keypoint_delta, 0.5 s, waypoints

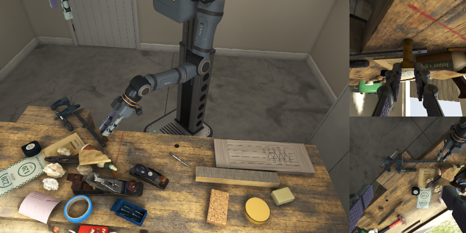R -365 331 792, 0 100 0, 65 0 -76, 106. L -257 725 626, -62 68 -39, 54 1 -84, 21. Camera 790, 2 72 70, 100 -3 0

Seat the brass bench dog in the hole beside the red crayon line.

R500500500 L501514500495499508505499493
